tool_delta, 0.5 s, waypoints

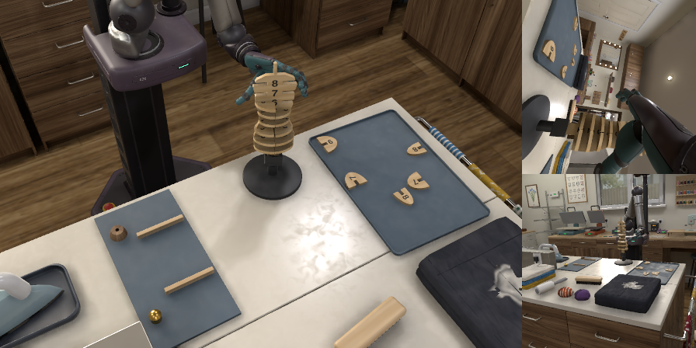R 37 896 1011, -6 29 -95, 94 -31 -15, 96, tips 16 -36 106, 21 130 107, 4 130 108, -12 131 105, -31 125 83. Base. Camera 1950, 1 75 66, 100 -1 0

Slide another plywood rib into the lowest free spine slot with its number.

R504508546483470455500t500500500i500500500m500500500r500500500l500500500
